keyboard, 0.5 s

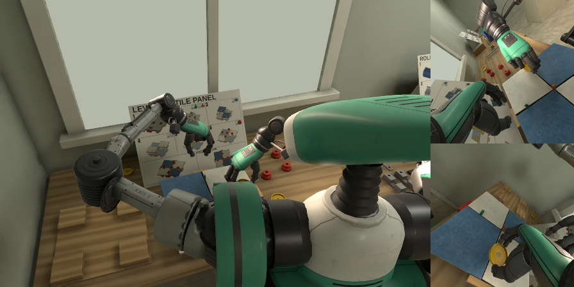R 88 695 715, -1 100 0, -95 0 -30, 45, tips 15 15 124, 24 75 125, 7 76 125, -10 42 58, -22 41 52. L -57 642 810, -1 100 1, -96 0 -28, 30, tips 15 -25 124, 24 -69 125, 6 -69 125, -10 -40 66, -21 -39 59. Base. Camera 798, 0 60 80, 100 0 0

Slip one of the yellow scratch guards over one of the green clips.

R> a1 f21 s2 x15
